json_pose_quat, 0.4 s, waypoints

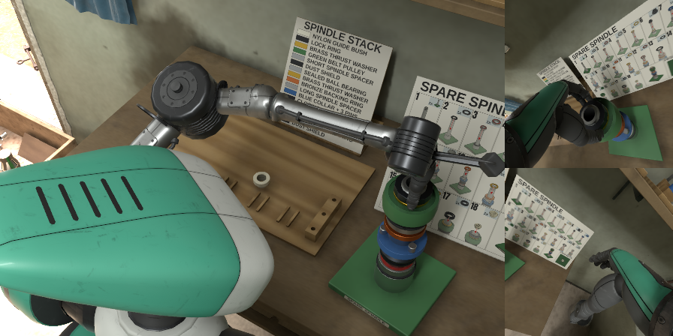R 466 -406 405, 2 0 -100, 100 3 2, 96, tips 15 -12 123, 21 106 124, 4 106 125, -13 107 122, -28 104 102. L 486 -131 297, 2 1 -100, -94 -35 -2, 55, tips 17 -11 124, 23 -81 125, 6 -81 125, -10 -40 61, -21 -39 55. Base. Camera -149 -341 1050, 51 44 -74, 61 -79 -5
{"right": {"position": [0.466, -0.406, 0.405], "rotation": [0.008, 0.696, 0.718, 0.008], "gripper": 0.096, "thumb": [0.015, -0.012, 0.123], "index": [0.021, 0.106, 0.124], "middle": [0.004, 0.106, 0.125], "ring": [-0.013, 0.107, 0.122], "little": [-0.028, 0.104, 0.102]}, "left": {"position": [0.486, -0.131, 0.297], "rotation": [0.008, -0.821, 0.571, -0.004], "gripper": 0.055, "thumb": [0.017, -0.011, 0.124], "index": [0.023, -0.081, 0.125], "middle": [0.006, -0.081, 0.125], "ring": [-0.010, -0.040, 0.061], "little": [-0.021, -0.039, 0.055]}, "base": [0.000, 0.000, 0.000]}

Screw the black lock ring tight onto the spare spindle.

{"right": {"position": [0.466, -0.407, 0.405], "rotation": [0.005, 0.698, 0.716, 0.008]}, "left": {"rotation": [0.007, -0.737, 0.676, -0.004], "gripper": 0.041, "thumb": [0.014, -0.029, 0.122], "index": [0.023, -0.070, 0.124], "middle": [0.007, -0.071, 0.123], "ring": [-0.010, -0.041, 0.057], "little": [-0.021, -0.040, 0.052]}, "base": [0.000, 0.000, -0.001]}
